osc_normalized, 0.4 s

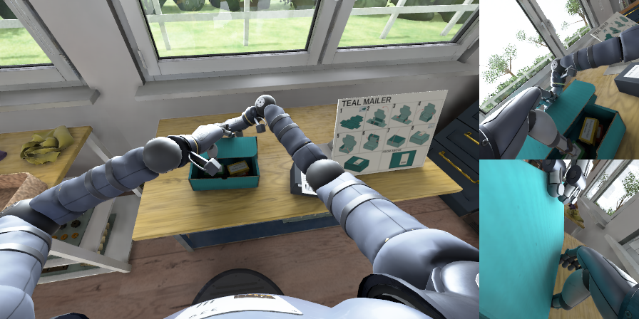R 632 -13 815, -4 18 -98, 10 98 17, 65, tips 15 7 124, 21 86 125, 4 87 125, -12 87 121, -27 89 109. L 500 4 934, 29 -29 -91, -77 49 -40, 96, tips 15 9 124, 21 -102 125, 4 -102 125, -12 -102 122, -28 -100 105. Base. Head -6 50. Camera 126 -7 1333, 63 -7 -77, -10 -99 0

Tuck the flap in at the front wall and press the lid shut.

[0.000, 0.000, 0.000, 0.000, 0.000, 0.000, -0.35, 0.000, 0.000, 0.000, -0.002, 0.000, 0.006, 0.000, 0.000, 0.000, 0.000, 0.000, 0.000, 0.000, 0.000, 0.000, 0.119, -0.013, -0.173, 0.269, -0.173, 0.143, -0.85, 0.000, 0.000, 0.000, 0.000, 0.000, 0.000, 0.000, 0.000, 0.000, 0.000, 0.000, 0.000, 0.000, 0.000, 0.000, 0.000, 0.000, 0.000, 0.000, 0.000]
